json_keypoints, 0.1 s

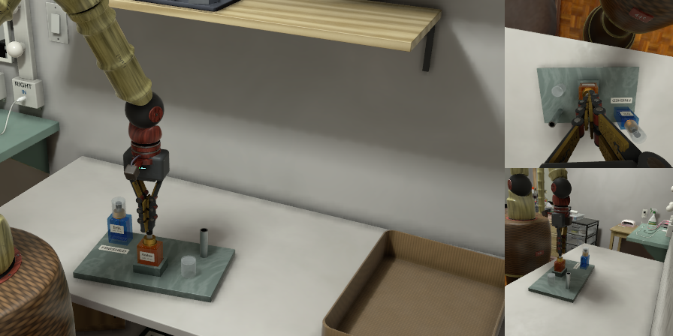R 442 -55 144, 0 0 -100, -41 91 0, 0. Camera -577 -1074 990, 73 52 -44, 59 -80 3
{"arm": {"points": [442.1, -55.6, 264.3, 446.1, -64.3, 144.2, 438.0, -46.0, 144.3]}}

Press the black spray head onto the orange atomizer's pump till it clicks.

{"arm": {"points": [441.5, -55.4, 259.7, 444.2, -64.0, 139.7, 436.1, -45.7, 139.8]}}
